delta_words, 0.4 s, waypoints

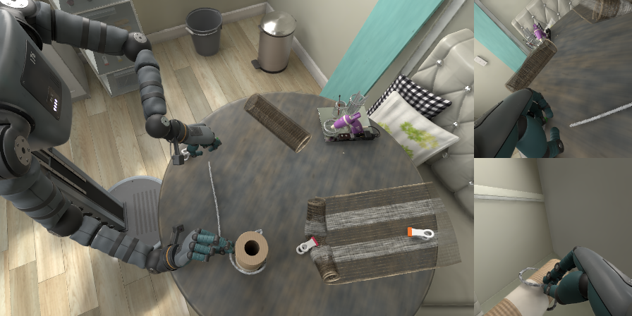R -20 679 105, 98 -5 -17, 2 -92 40, 0, tips 15 36 126, 24 48 125, 7 51 126, -10 43 56, -22 41 51. L -103 780 421, 0 100 0, -92 0 -39, 9, tips 17 -30 106, 18 -64 108, 6 -44 74, -10 -41 66, -21 -39 59. Camera 1595, 0 89 46, 100 0 0

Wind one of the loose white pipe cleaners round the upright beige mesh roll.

R left 1 down 6 near 4 tipaway 20 cw 1 tipleft 1t501519493i497493498m499493496r500499500l500500500 L right 0 open 1t500500500i500500500m500500500r500500500l501500500
